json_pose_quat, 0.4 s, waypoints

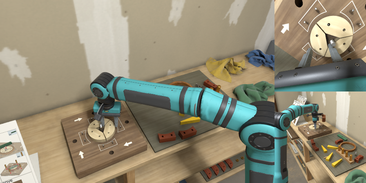R 445 594 941, 0 0 -100, 19 98 0, 50. Camera -212 538 1710, 74 -8 -67, -11 -99 -1
{"arm": {"position": [0.445, 0.594, 0.941], "rotation": [0.000, 0.093, 0.996, -0.002], "gripper": 0.050}}

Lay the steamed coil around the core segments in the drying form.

{"arm": {"position": [0.454, 0.574, 0.988], "rotation": [-0.001, 0.086, 0.996, 0.000], "gripper": 0.028}}
